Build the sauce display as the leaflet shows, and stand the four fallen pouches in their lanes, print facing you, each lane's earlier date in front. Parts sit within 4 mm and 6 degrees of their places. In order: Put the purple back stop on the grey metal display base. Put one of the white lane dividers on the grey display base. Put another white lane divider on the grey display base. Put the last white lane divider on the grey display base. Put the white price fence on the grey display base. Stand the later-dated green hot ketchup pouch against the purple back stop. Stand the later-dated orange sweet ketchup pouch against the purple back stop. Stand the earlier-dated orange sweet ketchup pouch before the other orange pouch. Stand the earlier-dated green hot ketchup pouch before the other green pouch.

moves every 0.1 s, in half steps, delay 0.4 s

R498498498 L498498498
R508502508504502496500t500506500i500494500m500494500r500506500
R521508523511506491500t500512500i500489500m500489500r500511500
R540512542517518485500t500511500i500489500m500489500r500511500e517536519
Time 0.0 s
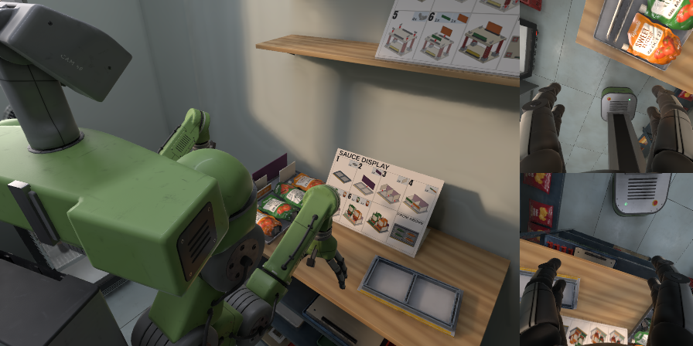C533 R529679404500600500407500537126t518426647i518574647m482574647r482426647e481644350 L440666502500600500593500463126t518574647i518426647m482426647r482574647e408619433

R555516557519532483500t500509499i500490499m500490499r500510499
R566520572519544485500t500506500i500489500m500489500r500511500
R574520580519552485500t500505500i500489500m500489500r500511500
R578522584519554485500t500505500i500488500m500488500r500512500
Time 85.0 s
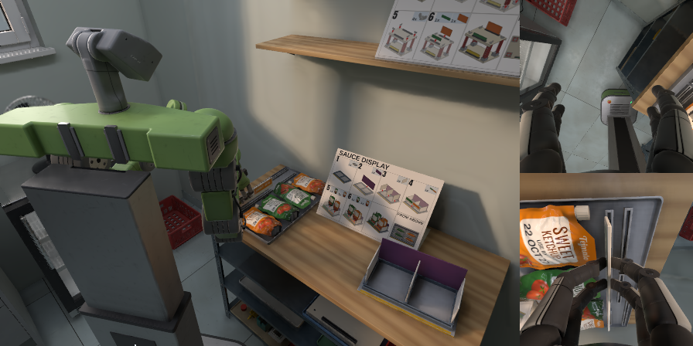C533 R471708535515597517427500569000t518496646i518509646m482509645r482496645e462681454 L402684576500600500598500478126t518574647i518426647m482426647r482574647e382636503

R606486425513530485500
R606490425513532485500
R608490425513534487500
R608490425513534489500
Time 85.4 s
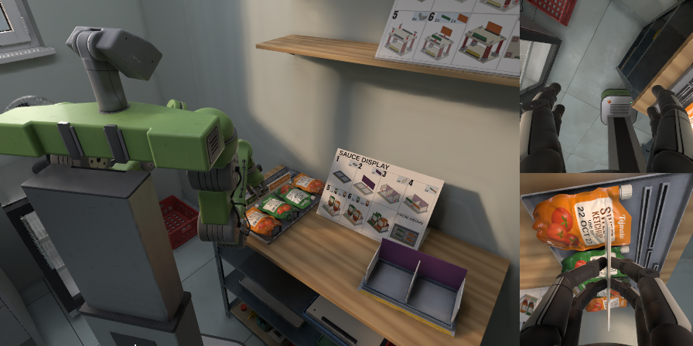C533 R490698522523595521436498577000t518496646i518509646m482509645r482496645e466679447 L402684576500600500598500478126t518574647i518426647m482426647r482574647e382637503

R606490423510536495500
R604490417508538500500
R601488413506538502500
R597488409506538504500
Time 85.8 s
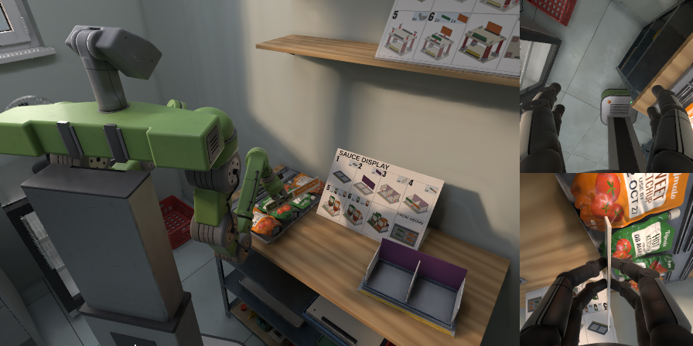C533 R513696508535591523454495589000t518496646i518509646m482509645r482496645e466682435 L402684576500600500598500478126t518574647i518426647m482426647r482574647e382637503

R591488405506538504500
R585488398506538504500
R580488394506538502500
R574488390506538502500
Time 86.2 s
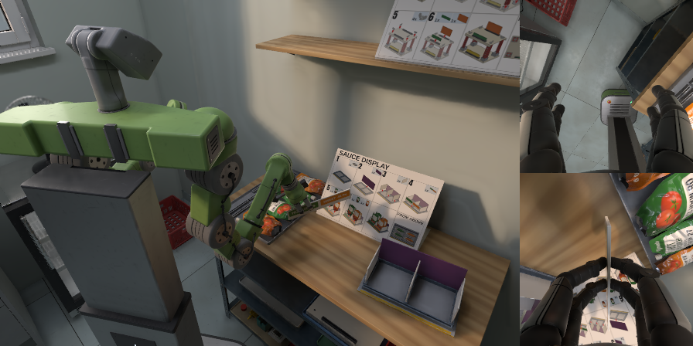C533 R534693491540590519479489597000t518496646i518509646m482509645r482496645e468683432 L402684576500600500598500478126t518574647i518426647m482426647r482574647e382637503

R568488387506538504500
R566488383504538506500
R564488383497536512500
R566486385491534516500
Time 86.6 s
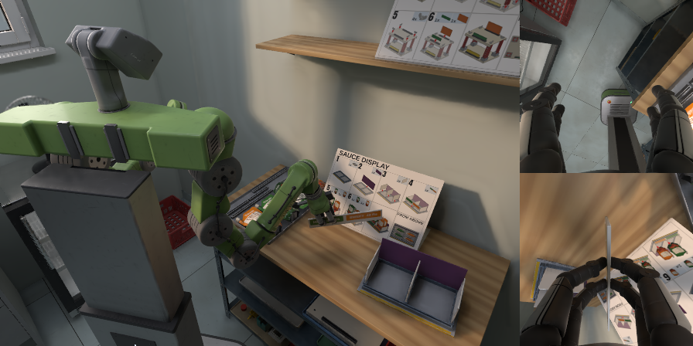C533 R552691470541590513505483598000t518496646i518509646m482509645r482496645e473682432 L402684576500600500597500478126t518574647i518426647m482426647r482574647e382637503

R568488387489532517500
R566494387487532517500
R564510387489530517500
R560530393491526514500i501466477m501468480r501531478
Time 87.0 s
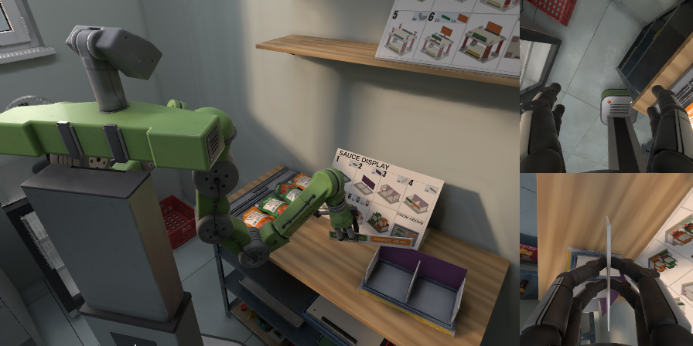C533 R566689446536593505531483594000t518496646i518509646m482509645r482496645e482680431 L402684576500600500598500478126t518574647i518426647m482426647r482574647e382637503

R544556416493518510500
R527574445494510506500
R511572473496506502500
R503554490
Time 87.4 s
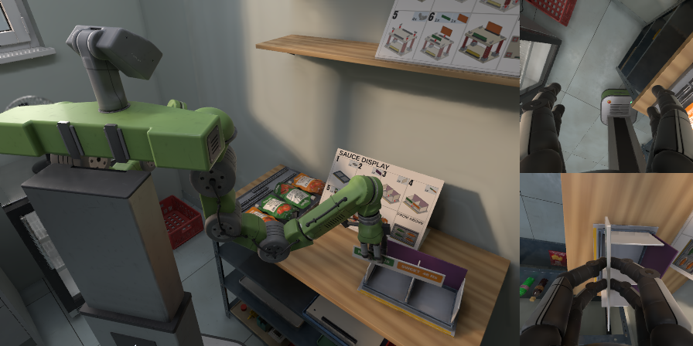C533 R580691423523597492552495585000t518496646i518509646m482509645r482496645e499671428 L403684576500600500597500478126t518574647i518426647m482426647r482574647e382637503

R498528498
hold
R496500498
R496500498500500498500
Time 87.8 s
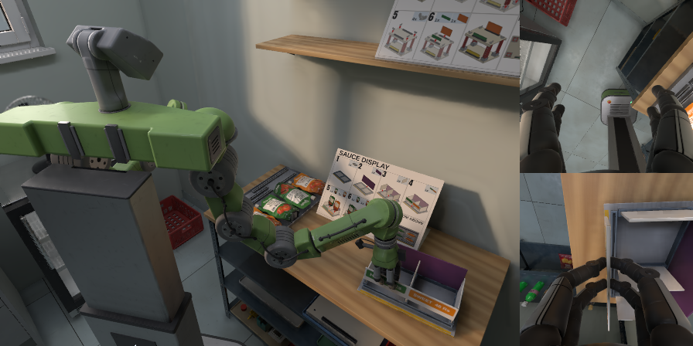C533 R586705413517598487558501581000t518496646i518509646m482509645r482496645e504673424 L403684576500600500597500478126t518574647i518426647m482426647r482574647e382637503

hold
hold
hold
Rt499523486i501466478m501468481r501531479
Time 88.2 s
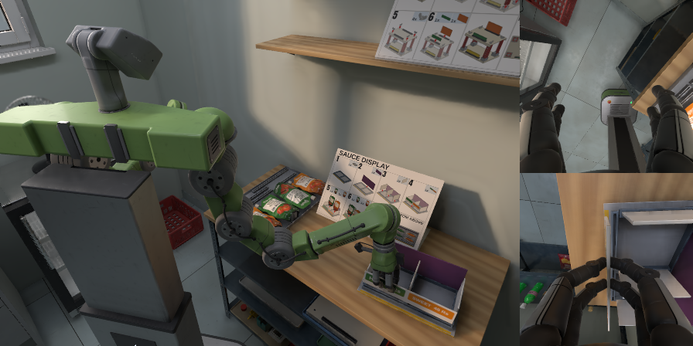C533 R585707413518598487558500581000t518496646i518509646m482509645r482496645e503675424 L402684576500600500598500478126t518574647i518426647m482426647r482574647e382637503

hold
Ri501466478m501468481r501531479
R496498500i501466478m501468481r501531479
Ri501466478m501468481r501531479
Ri501466478m501468481r501531479
Ri501466477m501468480r501531478
Ri501466477m501468480r501531479e504512500
R500502500504500494500
